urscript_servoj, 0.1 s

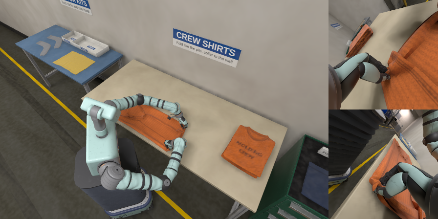R joints 61 22 -53 77 120 -94 -43, 432 26 14, -3 5 -100, -57 82 6, 3, tips 13 21 104, 17 36 103, 3 36 104. L joints 56 44 -47 75 92 -62 -4, 602 171 18, 0 0 -100, -64 77 0, 0, tips 13 -32 105, 18 -44 106, 6 -45 106. Torso joints 230. Base. Camera 275 -651 1317, 13 62 -77, 97 -25 -3
servoj([1.0604, 0.3894, -0.9256, 1.3465, 2.0990, -1.6416, -0.7561]) # right
rq_move(247) # right
set_thumb([0.013, 0.021, 0.104]) # right
set_index([0.017, 0.036, 0.103]) # right
set_middle([0.003, 0.036, 0.104]) # right
servoj([0.9788, 0.7704, -0.8131, 1.3107, 1.6023, -1.0754, -0.0647]) # left
rq_move(255) # left
set_thumb([0.013, -0.032, 0.105]) # left
set_index([0.018, -0.044, 0.106]) # left
set_middle([0.006, -0.045, 0.106]) # left
set_torso([0.230])
set_base([0.000, 0.000, 0.0000])

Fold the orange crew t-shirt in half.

servoj([1.0572, 0.3860, -0.9262, 1.3373, 2.0965, -1.6407, -0.7628]) # right
rq_move(255) # right
set_thumb([0.016, 0.052, 0.092]) # right
set_index([0.015, 0.019, 0.093]) # right
set_middle([0.005, 0.028, 0.099]) # right
servoj([0.9792, 0.7688, -0.8130, 1.3071, 1.6033, -1.0751, -0.0673]) # left
set_thumb([0.016, -0.063, 0.088]) # left
set_index([0.016, -0.023, 0.094]) # left
set_middle([0.004, -0.032, 0.099]) # left
set_base([0.000, 0.000, 0.0001])
